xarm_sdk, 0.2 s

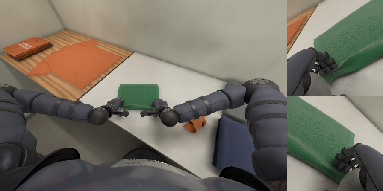R 405 -32 20, 9 13 -99, 99 8 10, 54, tips 15 12 124, 21 81 125, 4 81 125, -13 82 121, -28 84 109. L 388 173 19, 11 -11 -99, -99 -8 -10, 54, tips 14 -12 124, 21 -82 125, 4 -82 125, -13 -82 121, -27 -84 109. Base. Head 6 54. Camera 122 7 564, 58 6 -81, 10 -100 0
right.set_servo_cartesian([405.4, -32.5, 19.6, 174.1, -7.0, 95.1])
right.set_gripper_position(480)
right.move_thumb(14.9, 12.3, 124.3)
right.move_index(20.8, 81.4, 125.2)
right.move_middle(4.0, 81.4, 125.4)
right.move_ring(-12.8, 81.9, 121.3)
right.move_little(-27.9, 83.8, 109.4)
left.set_servo_cartesian([387.7, 173.5, 19.1, -174.2, -7.0, -86.3])
left.set_gripper_position(480)
left.move_thumb(14.4, -12.4, 124.2)
left.move_index(21.0, -81.5, 125.2)
left.move_middle(4.2, -81.7, 125.0)
left.move_ring(-12.6, -82.3, 121.4)
left.move_little(-27.1, -84.4, 109.4)
base.move(0.0, 0.0, 0.0)
head.move(5.7, 54.3)

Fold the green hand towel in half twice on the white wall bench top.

right.set_servo_cartesian([405.4, -32.4, 17.0, 174.1, -7.0, 95.1])
right.set_gripper_position(481)
right.move_thumb(15.0, 12.0, 124.3)
right.move_index(20.8, 81.6, 125.2)
right.move_middle(4.0, 81.5, 125.4)
right.move_ring(-12.7, 82.1, 121.3)
right.move_little(-27.8, 84.0, 109.3)
left.set_servo_cartesian([387.8, 173.6, 17.2, -174.3, -7.0, -86.3])
left.set_gripper_position(481)
left.move_thumb(14.6, -12.1, 124.2)
left.move_ring(-12.6, -82.4, 121.4)
left.move_little(-27.0, -84.4, 109.4)
